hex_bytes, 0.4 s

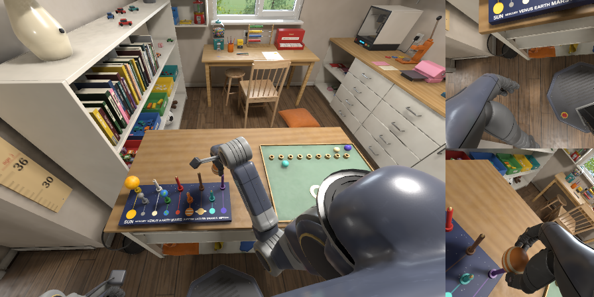R -17 527 378, 0 100 0, -30 0 95, 44, tips 16 16 124, 23 76 125, 6 75 126, -10 43 56, -22 42 51. L -261 593 -35, 31 85 -43, 50 -53 -68, 96, tips 15 12 123, 21 -106 124, 4 -106 125, -13 -107 122, -28 -104 102. Base. Head -26 48. Camera 728, 0 74 67, 100 0 0

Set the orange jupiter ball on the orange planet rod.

CA779A776812805587B107EB8027FE8008008008008008008008008008008008007FC7FE800800800800000800800800800800800800800800800800800800800800800800800800800
